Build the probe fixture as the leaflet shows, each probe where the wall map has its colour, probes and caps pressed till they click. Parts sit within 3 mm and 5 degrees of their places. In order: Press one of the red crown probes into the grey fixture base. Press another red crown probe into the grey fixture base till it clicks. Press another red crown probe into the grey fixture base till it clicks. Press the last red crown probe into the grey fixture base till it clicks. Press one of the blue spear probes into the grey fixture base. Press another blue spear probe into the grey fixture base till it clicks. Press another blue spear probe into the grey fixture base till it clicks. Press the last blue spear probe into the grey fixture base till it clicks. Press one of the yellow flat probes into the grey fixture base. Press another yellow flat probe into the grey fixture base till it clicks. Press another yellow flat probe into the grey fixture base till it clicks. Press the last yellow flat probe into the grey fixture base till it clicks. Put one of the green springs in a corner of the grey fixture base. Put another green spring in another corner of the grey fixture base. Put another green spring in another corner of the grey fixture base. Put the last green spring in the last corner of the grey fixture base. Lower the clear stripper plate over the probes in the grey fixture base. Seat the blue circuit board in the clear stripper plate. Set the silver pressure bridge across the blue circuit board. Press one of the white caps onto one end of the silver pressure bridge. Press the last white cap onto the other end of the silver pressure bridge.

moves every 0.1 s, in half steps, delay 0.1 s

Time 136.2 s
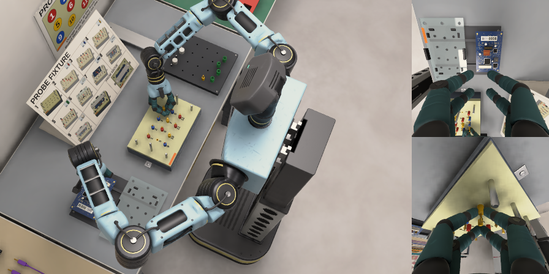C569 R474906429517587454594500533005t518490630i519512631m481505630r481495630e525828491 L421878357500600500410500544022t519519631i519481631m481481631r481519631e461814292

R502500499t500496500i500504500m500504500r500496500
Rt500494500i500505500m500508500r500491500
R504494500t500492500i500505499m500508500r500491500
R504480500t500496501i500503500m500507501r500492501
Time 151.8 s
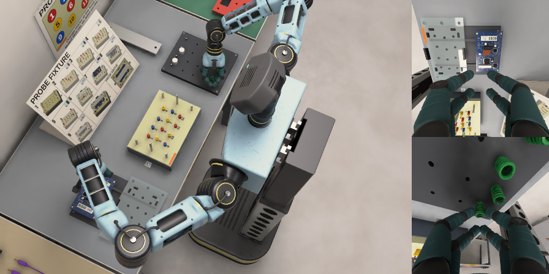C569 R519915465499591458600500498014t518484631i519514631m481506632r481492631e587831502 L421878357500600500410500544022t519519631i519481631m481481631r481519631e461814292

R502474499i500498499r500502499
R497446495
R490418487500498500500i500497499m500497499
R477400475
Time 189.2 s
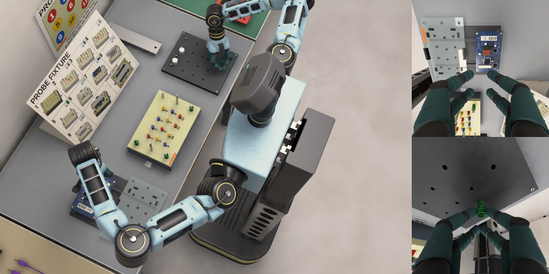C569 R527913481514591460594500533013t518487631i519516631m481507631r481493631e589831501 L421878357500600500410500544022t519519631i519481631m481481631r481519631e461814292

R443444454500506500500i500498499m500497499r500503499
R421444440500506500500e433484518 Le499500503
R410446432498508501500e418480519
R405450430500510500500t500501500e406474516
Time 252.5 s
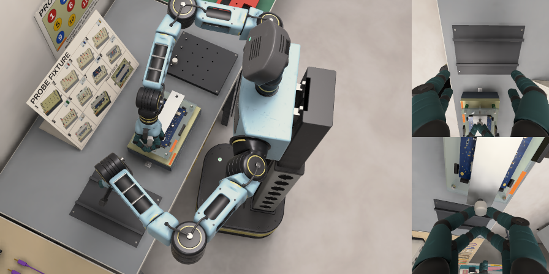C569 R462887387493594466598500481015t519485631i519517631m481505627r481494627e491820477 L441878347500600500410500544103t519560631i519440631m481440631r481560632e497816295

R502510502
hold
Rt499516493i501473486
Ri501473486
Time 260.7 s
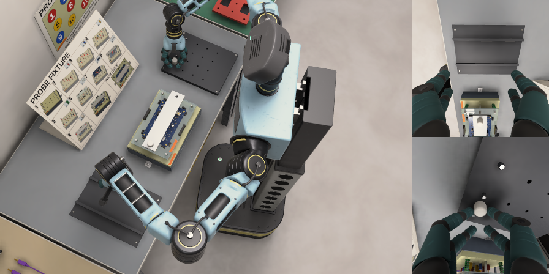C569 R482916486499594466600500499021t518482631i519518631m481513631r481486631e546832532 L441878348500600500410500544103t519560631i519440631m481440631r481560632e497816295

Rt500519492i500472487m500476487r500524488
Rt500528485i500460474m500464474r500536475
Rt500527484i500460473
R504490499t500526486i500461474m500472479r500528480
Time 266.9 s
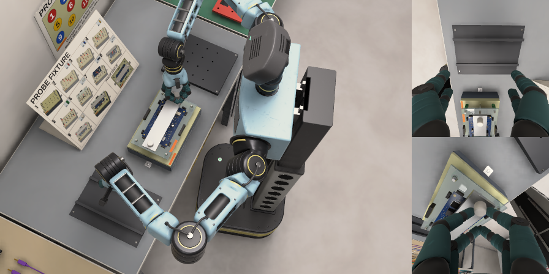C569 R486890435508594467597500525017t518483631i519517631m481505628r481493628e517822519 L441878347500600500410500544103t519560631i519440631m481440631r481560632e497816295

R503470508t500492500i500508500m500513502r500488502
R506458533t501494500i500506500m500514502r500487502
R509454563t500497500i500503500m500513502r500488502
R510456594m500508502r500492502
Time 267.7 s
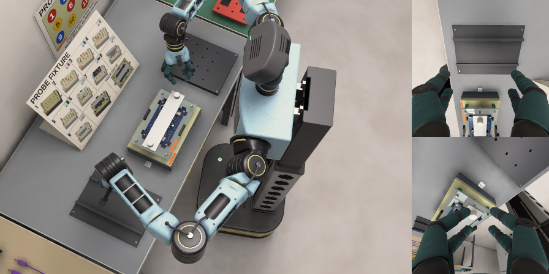C569 R488880453508594466597501524032t518476631i519524631m481523631r481477631e534821528 L441878348500600500410500544103t519560631i519440631m481440631r481560632e497816295

R508496556
R506498533
hold
hold
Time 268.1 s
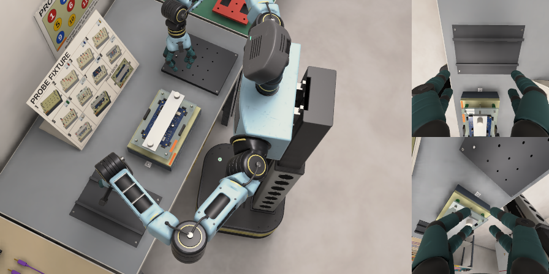C569 R489878463508594466597500524032t518476631i519524631m481524631r481476631e543823531 L441878348500600500410500544103t519560631i519440631m481440631r481560632e497816295

hold
hold
hold
hold
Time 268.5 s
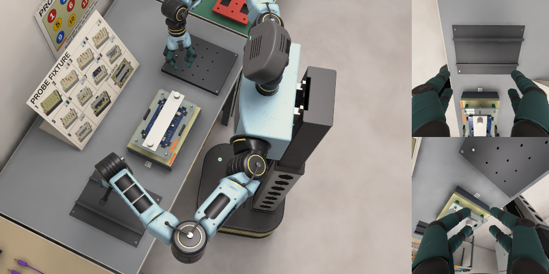C569 R489878464508594467597500525032t518476631i519524631m481524631r481476631e543823531 L441878348500600500410500544103t519560631i519440631m481440631r481560632e497816295

hold
hold
hold
hold
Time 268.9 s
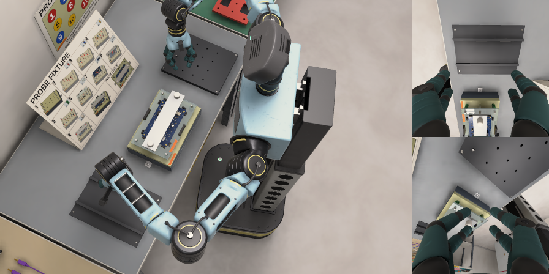C569 R489878464508594467597500525032t518476631i519524631m481524631r481476631e543823531 L441878348500600500410500544103t519560631i519440631m481440631r481560632e497816295

done
